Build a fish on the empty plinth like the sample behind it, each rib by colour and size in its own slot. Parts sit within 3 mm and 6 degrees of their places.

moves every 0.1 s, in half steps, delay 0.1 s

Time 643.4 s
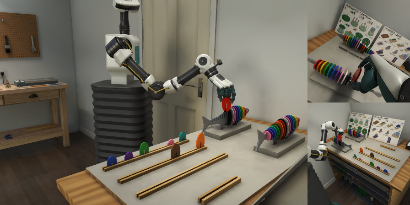C512 R591565545518598512563498422030t515516624i515576625m506545562r490543556l478542551e503557589

R498512504
R499500502
hold
hold
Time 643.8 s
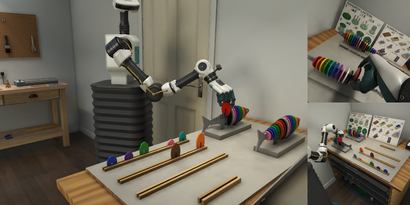C512 R591568545518598512563498422030t515516624i515576625m506545562r490543556l478542551e503558589

hold
hold
R497496501
hold
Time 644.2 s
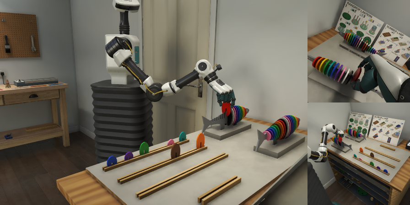C512 R591568545518598512563498422030t515516624i515576625m506545562r490543556l478542551e503558589

hold
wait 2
R498500504501502498500
R498502504
R498506504
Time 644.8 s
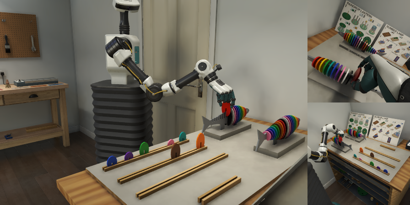C512 R591568545519597512562498421030t515516624i515576625m506545562r490543556l478542551e502559589

R499508502
R499508502
R499508502
R498508504
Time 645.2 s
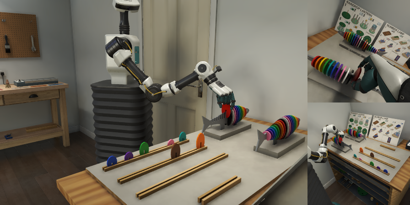C512 R591570545519597512562498421030t515516624i515576625m506545562r490543556l478542551e501559589

R496508503
R498506504
R499506502
R499508502
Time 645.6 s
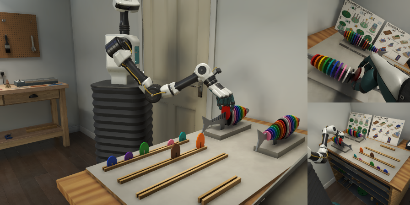C512 R591573545519597512562498421030t515516624i515576625m506545562r490543556l478542551e501560589

R499508502
R498508504
R498508504
R498508504
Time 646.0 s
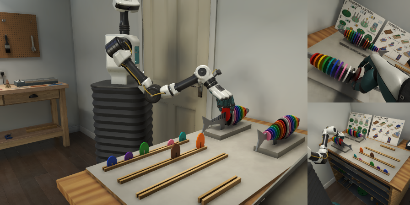C512 R591575545519597512562498421030t515516624i515576625m506545562r490543556l478542551e500561589

R499508502
R499508502
R499508502
R498506504
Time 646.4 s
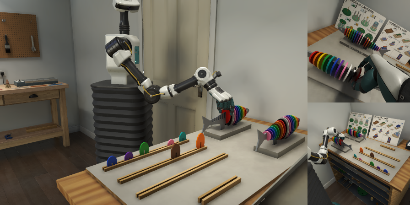C512 R591577545519597512562498421030t514516624i515576625m506545562r490543556l478542551e499561589

R498506504
R498508504
R499506502
hold
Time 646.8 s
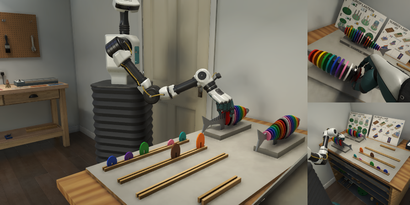C512 R591580545519597512562498421030t514516624i515576625m506545562r490543556l478542551e498562589

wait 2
Rt501506500i501494500
R498494504t501500500i500499500
Rt500498500i500502500
R498490504t500496500i500504500
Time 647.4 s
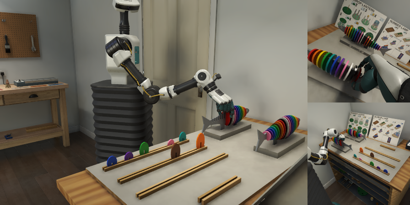C512 R591580545519597512562498421032t515514624i515578625m506545562r490543556l478542551e498562589

R499476502t500495500i500506500m500499503r500499502l500499501
R497456501m500499507r500497503l501497503
R493430496500506500500t500498500m500498507r500498506l500499504
R484416487500514500500m500499507r500499504l500499503
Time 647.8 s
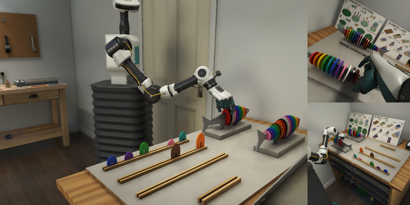C512 R591572544519597512561498421038t515510624i515583625m506543568r490540559l478540553e501560589

R471420469500528500500m500500505r500500503l500499506
R459440453500542500500t500502500i500499500m500501504r500500505l501499505
R450466441500552500500t501506500i501494500m500501502r500500504
R445490437500556500500t501500500i500499500m500500502r500500504
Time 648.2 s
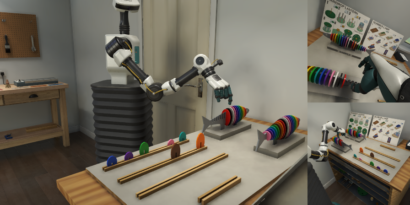C512 R583560535522597506537498407036t515512624i515582625m506544573r490540565l479539559e503557585

R444504436499558502500t501504500i501495500m499500500r500500501
R445508437499558502500t500499500i500502500m500500501r500500501
R445510437499558502500i500501500
R445510437500558500500
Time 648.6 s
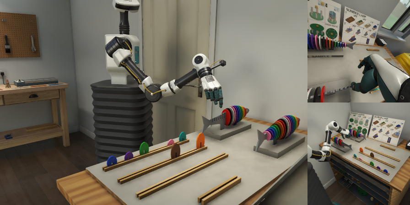C512 R572562521522597497497498400034t515513624i515581625m506543574r490540566l479539559e501557579

R445510434500558500500
R446510435500558500500
R445508437499558502500
R447508438499558502500
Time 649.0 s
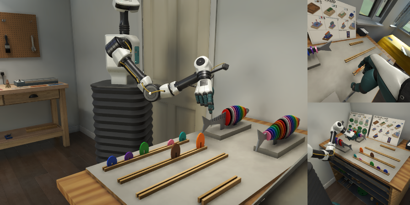C512 R561565507519597489457498410035t515513624i515581625m506543575r490540566l479539559e500555570

R447516438500558500500
R451526442500552500500
R459544453500542500500
R471558469500530500500
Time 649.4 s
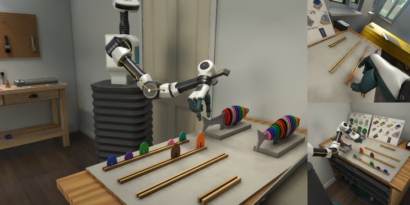C512 R551571494514597482427498432035t515513624i515581625m506543575r490540566l479539559e499551562

R485554485500516500500
R493536496
R499516502
R498504504
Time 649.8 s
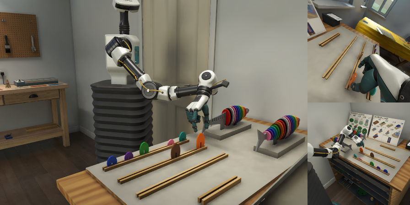C512 R549580492512598482422498437035t515513624i515581625m506543575r490540566l479539559e498552561

hold
hold
R498512504
R498530504
R498538504
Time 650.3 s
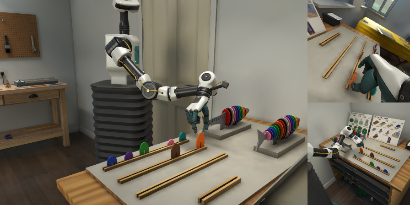C512 R549582492512598482422498437035t515513624i515581625m506543575r490540566l479539559e498552562

R496532503498502499500
R498526504
R498524504t500505500i500495500
R498518504
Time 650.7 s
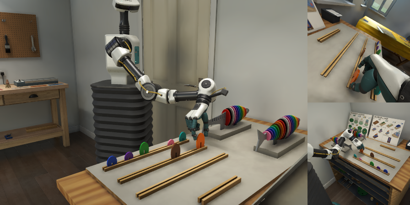C512 R549590492513597481422498438035t515513624i515581625m506544575r490540566l479539559e497554563

R498514504i500495500
R499506502t500504500i500495500
Rt500503500i500496500m500500499r500500499
Rt500507499i501492499m500500497r500500498l500500498
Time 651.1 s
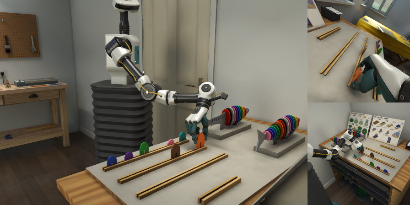C512 R549592492513597481422498438029t515516625i515577625m506543575r490540566l479539559e497554563

Rt500512498i501489498r500500497
Rm500500497r500500497l501500497
Rt500512498i501488498m500500497r500500497
Rm500500497r500500497l501501497
R498486504m500500497r500500497
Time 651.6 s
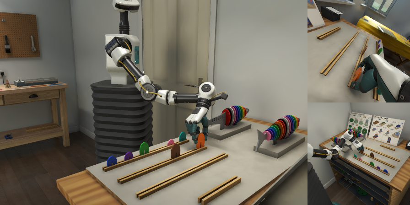C512 R549592492513597481422498438028t515517624i515576625m506544570r490540562l479539556e497554563

R498468504m500500497r500500497l500500498
R502442508500494500500m500500497r500500497l500500498
R511418517500486500500
R522414535500472500500m500500497r500501498l500501498
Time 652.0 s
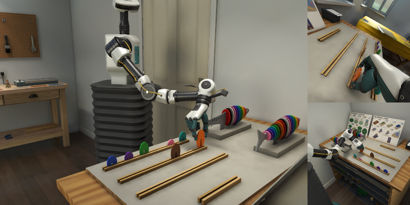C512 R550585493513597482424498436028t515517624i515576625m507544566r491540559l479540553e497553563

R535424553500456500500
R545436565500444500500
R548440567498442499500t501512498m500501498r499501499l500501499
R548442567498442499500
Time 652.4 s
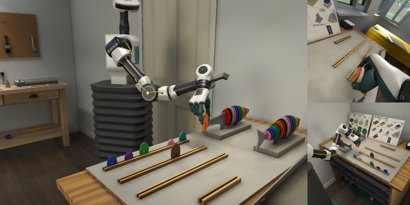C512 R558570503518597487448498415028t515517624i515576625m507544564r491541557l479541552e498556569

R550442568500440500500
R550440568500440500500r500501499
R548440567500440500500
R548442567500440500500
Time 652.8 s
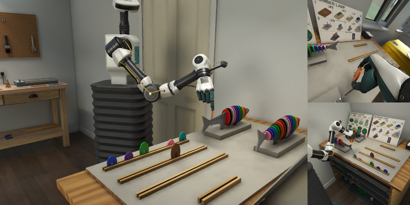C512 R568559517522597495488498401028t515517624i515576625m507545563r490542556l478542551e501556576

R550442568498440499500
R552456569499440497500
R551478570501440498500
R548508567500442500500
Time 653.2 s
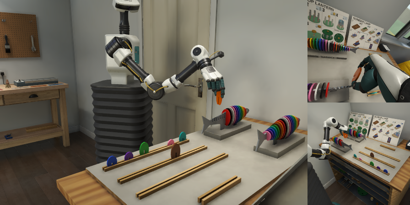C512 R579549531523597504530497405028t515517624i515576625m507545563r490542556l478542551e506554582

R541538558500448500500
R533564545500460500500
R518576526501478498500
R505574512501490498500
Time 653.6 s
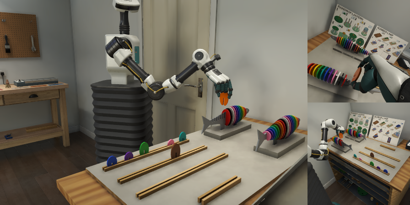C512 R588559542519597511560497420028t515517624i515576625m507545563r490542556l478542551e503558586

R499554506
R498532504
hold
hold
